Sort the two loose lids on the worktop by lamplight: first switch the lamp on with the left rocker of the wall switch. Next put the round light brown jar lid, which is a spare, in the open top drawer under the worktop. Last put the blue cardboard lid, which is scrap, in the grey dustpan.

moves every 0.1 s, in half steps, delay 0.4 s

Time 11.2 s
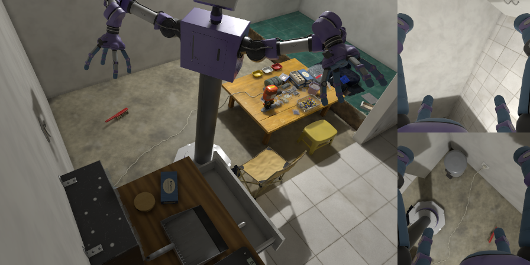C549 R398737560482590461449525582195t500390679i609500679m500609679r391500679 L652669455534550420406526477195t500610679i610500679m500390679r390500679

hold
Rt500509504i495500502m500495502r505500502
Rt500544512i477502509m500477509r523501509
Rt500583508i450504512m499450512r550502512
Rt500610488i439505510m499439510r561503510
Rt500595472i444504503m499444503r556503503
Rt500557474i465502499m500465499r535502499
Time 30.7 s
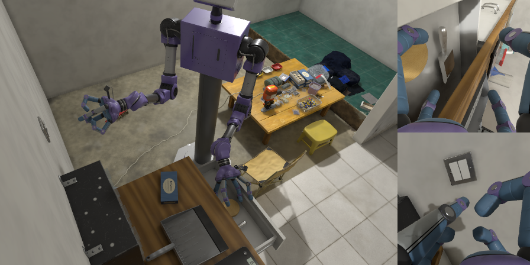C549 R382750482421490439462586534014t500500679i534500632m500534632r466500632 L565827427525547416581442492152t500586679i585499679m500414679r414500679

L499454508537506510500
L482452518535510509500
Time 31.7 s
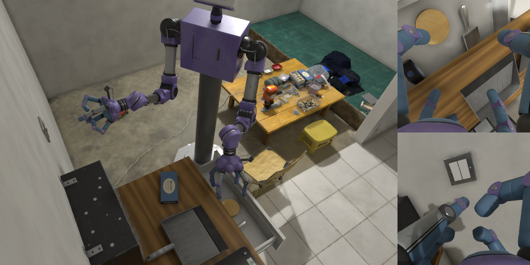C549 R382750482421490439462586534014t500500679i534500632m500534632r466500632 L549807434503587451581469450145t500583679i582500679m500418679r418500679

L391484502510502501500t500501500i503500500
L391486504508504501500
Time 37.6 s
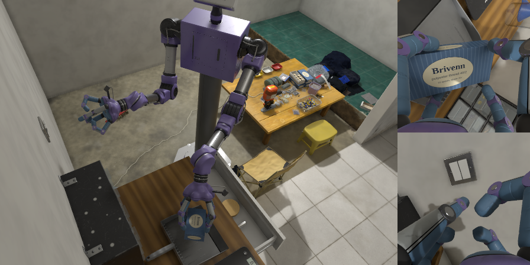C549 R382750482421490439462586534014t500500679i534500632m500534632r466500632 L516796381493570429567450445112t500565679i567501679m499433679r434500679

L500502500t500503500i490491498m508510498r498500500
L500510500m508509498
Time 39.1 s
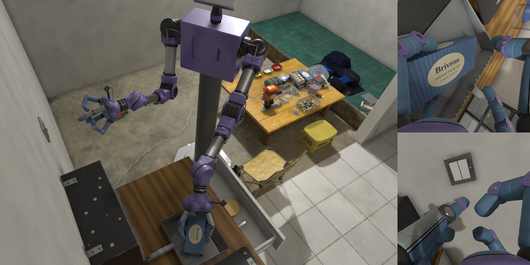C549 R382750482421490439462586534014t500500679i534500632m500534632r466500632 L516810377494567426567447447124t500573679i570498679m502429679r428500679

Li502499500
L500500500i502500500m500498499
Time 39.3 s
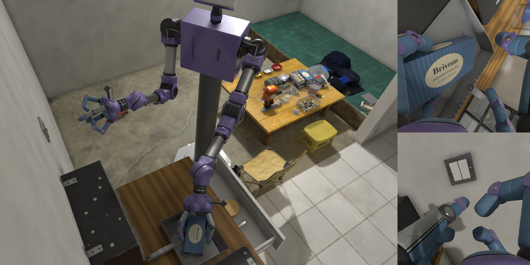C549 R382750482421490439462586534014t500500679i534500632m500534632r466500632 L516810377494567426566448447136t500580679i576495679m506424679r421500679

Li501504500m496499499
Li500506500m494499500
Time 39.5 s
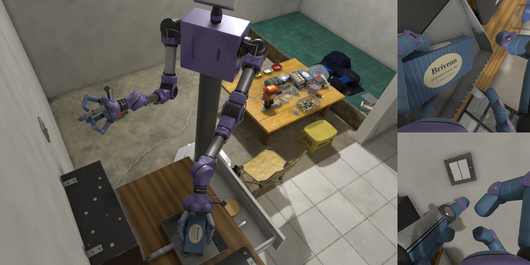C549 R382750482421490439462586534014t500500679i534500632m500534632r466500632 L516810376494567426567448447137t500580679i578493679m506423679r421500679

Li500506501m493500501
hold
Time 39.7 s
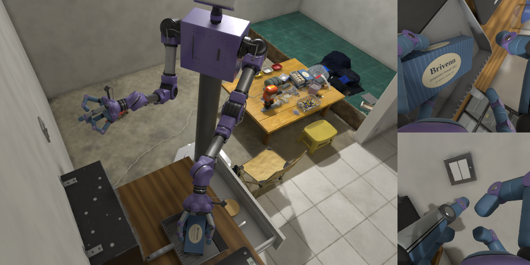C549 R382750482421490439462586534014t500500679i534500632m500534632r466500632 L516810376494567426566448447139t500580679i579493678m508421679r421500679

Li500502500m498501500
hold
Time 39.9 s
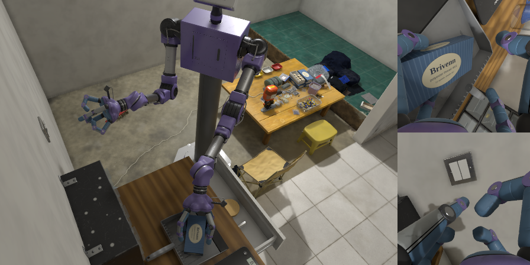C549 R382750482421490439462586534014t500500679i534500632m500534632r466500632 L516810376494567426567448447140t500580679i580495679m506420678r421500679

hold
L500492500
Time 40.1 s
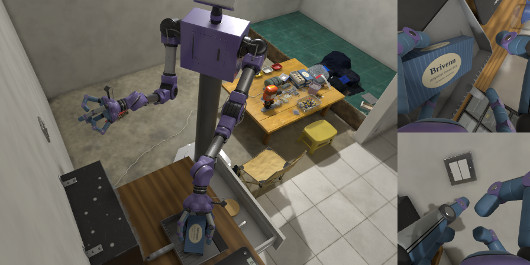C549 R382750482421490439462586534014t500500679i534500632m500534632r466500632 L516810376494567426567448447140t500580679i580498679m502420679r421500679

L500480502
L502464504504502502500
L501450506506502503500
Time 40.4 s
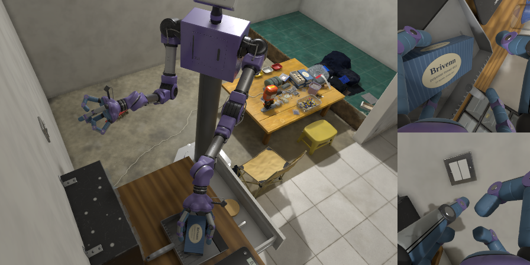C549 R382750482421490439462586534014t500500679i534500632m500534632r466500632 L516810376494567426567448447139t500580679i580500679m500421679r421500679

L505432509510502503500
L505422515512504503500
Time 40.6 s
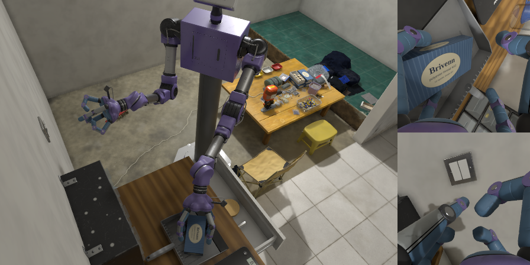C549 R382750482421490439462586534014t500500679i534500632m500534632r466500632 L516808376494567426567448447139t500580679i580500679m500421679r421500679

L506416517514504501500
L508418519516504502500
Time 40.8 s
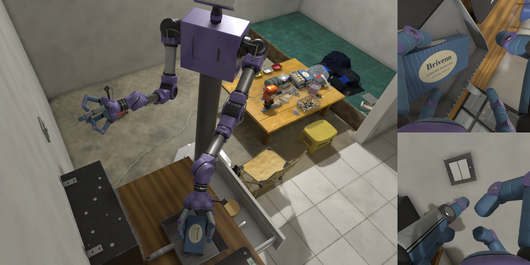C549 R382750482421490439462586534014t500500679i534500632m500534632r466500632 L516804377493568427567449446139t500580679i580500679m500421679r421500679

L508420517516504502500
L508434517514504501500
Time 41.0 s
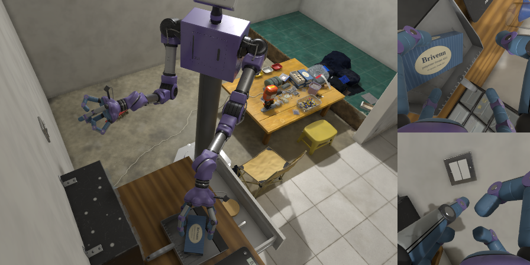C549 R382750482421490439462586534014t500500679i534500632m500534632r466500632 L517794379491571430567453442139t500580679i580500679m500421679r421500679

L505452513
L503470508506502501500
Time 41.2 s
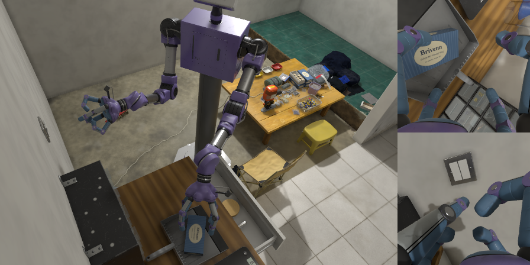C549 R382750482421490439462586534014t500500679i534500632m500534632r466500632 L517788380490574433566455440139t500580679i580500679m500421679r421500679

L502486504
hold
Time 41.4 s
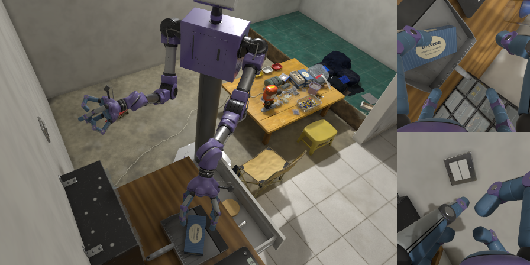C549 R382750482421490439462586534014t500500679i534500632m500534632r466500632 L518779382488577438565459437139t500580679i580500679m500421679r421500679

hold
hold
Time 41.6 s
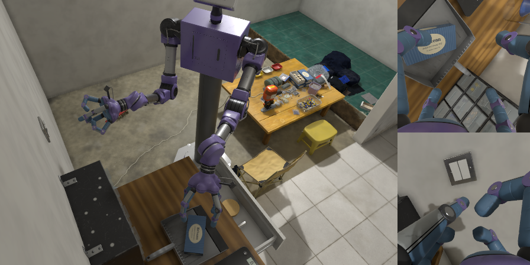C549 R382750482421490439462586534014t500500679i534500632m500534632r466500632 L519775384487579440565461435139t500580679i580500679m500421679r421500679

hold
hold
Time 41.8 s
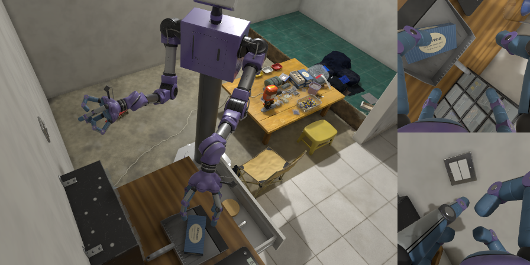C549 R382750482421490439462586534014t500500679i534500632m500534632r466500632 L519774384487579441565461434139t500580679i580500679m500421679r421500679

hold
hold
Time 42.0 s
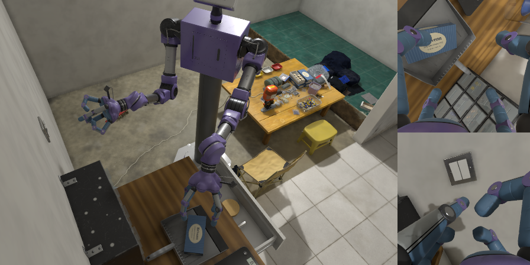C549 R382750482421490439462586534014t500500679i534500632m500534632r466500632 L519774384487579441565461434139t500580679i580500679m500421679r421500679

hold
hold
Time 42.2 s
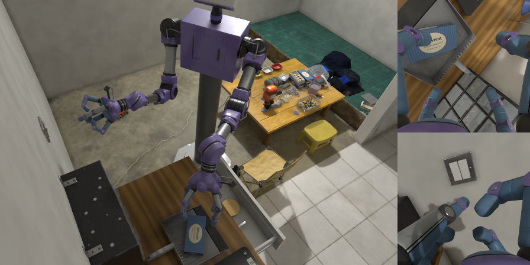C549 R382750482421490439462586534014t500500679i534500632m500534632r466500632 L519774384487579441565461434139t500580679i580500679m500421679r421500679

hold
hold
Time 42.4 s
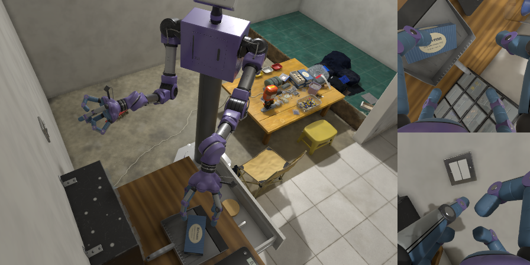C549 R382750482421490439462586534014t500500679i534500632m500534632r466500632 L519774384487579441565461434139t500580679i580500679m500421679r421500679

done
